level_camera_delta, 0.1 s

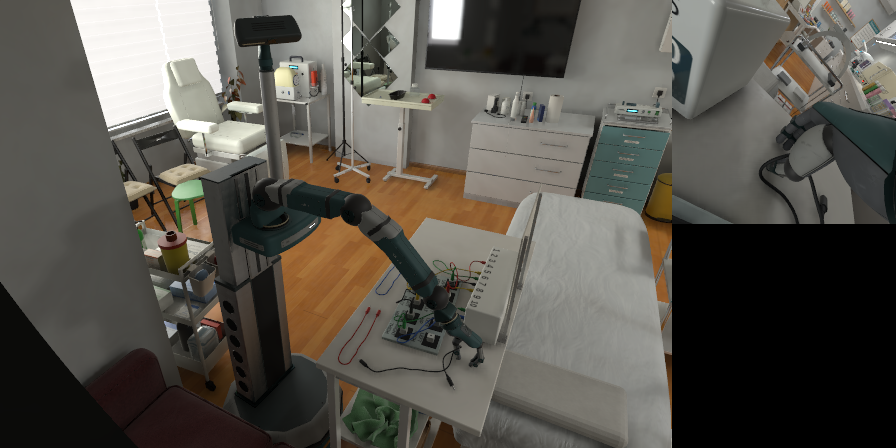R 381 1048 974, -2 100 -3, 87 0 -48, 27, tips 15 25 124, 21 68 125, 4 66 125. Base. Camera 1915, -1 49 87, 100 3 0

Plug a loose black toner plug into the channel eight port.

R500497500500500500499t500500500i500500500m500501500 B500500500
